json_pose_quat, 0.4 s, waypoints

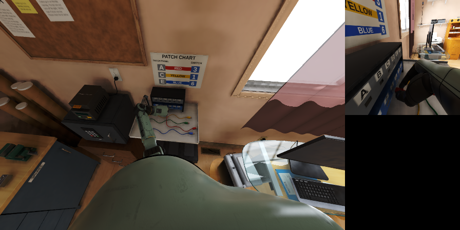R 718 -123 61, 55 -31 -77, -44 -90 6, 2, tips 21 41 149, 22 69 150, 8 55 76, -14 52 68. Head -15 54. Camera 100 -19 826, 57 -16 -81, -26 -96 0
{"arm": {"position": [0.718, -0.123, 0.061], "rotation": [0.100, 0.920, -0.202, 0.320], "gripper": 0.002, "thumb": [0.021, 0.041, 0.149], "index": [0.022, 0.069, 0.150], "middle": [0.008, 0.055, 0.076], "ring": [-0.014, 0.052, 0.068]}, "head": [-0.266, 0.939]}

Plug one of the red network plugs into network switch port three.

{"arm": {"position": [0.728, -0.126, 0.060], "rotation": [0.110, 0.914, -0.227, 0.318], "gripper": 0.000, "thumb": [0.023, 0.060, 0.143], "index": [0.025, 0.050, 0.143], "middle": [0.008, 0.054, 0.076]}}
